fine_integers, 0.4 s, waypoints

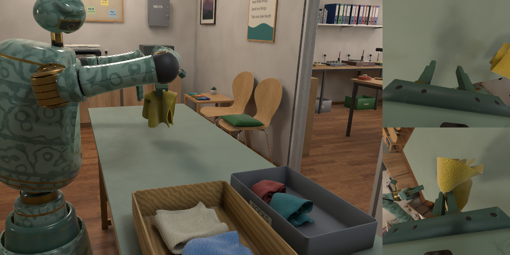R 485 121 212, 9 66 -74, -5 -74 -67, 8. L 465 438 130, 0 -40 -91, -1 -91 40, 50. Base. Camera 148 -1268 469, 32 91 -28, 95 -32 2
48507,12146,21150,-24095,968,-881,792,46541,43793,12973,27247,-120,-34,5032,0,0,0

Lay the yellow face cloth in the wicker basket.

48505,10324,21591,-24086,1391,-1035,471,46538,43785,12979,27249,-120,-32,5032,4,-2,-1
